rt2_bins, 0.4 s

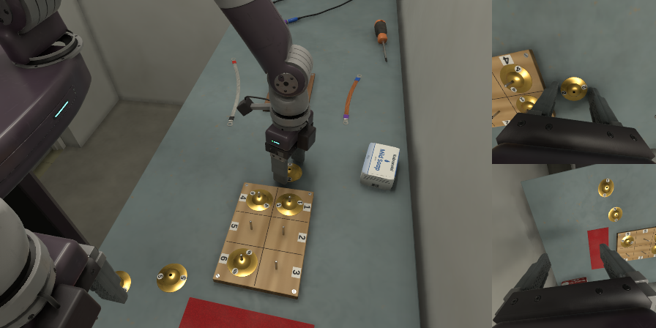R 401 -255 209, 0 0 -100, -1 100 0, 94. L 525 176 19, 0 0 -100, 36 93 0, 59. Camera 604 -309 555, -23 65 -73, 97 24 -9

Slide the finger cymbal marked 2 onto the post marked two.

0 128 128 128 128 128 128 0 128 128 122 128 128 128 94
